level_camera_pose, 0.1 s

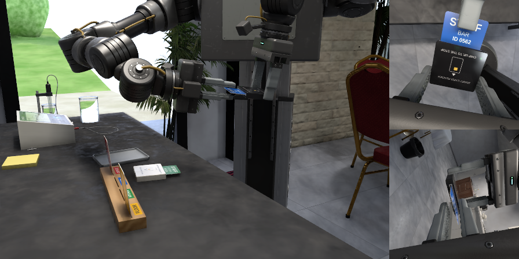R 76 100 781, 96 14 23, 16 -98 -7, 17. L 157 104 803, -17 98 7, -21 -11 97, 69. Camera 1085, 0 24 97, 100 1 0
R519525445596514523516402493017 L539526451483598507479489597069

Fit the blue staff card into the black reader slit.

R519525445596514523516402493032 L539526451483598507479489597060
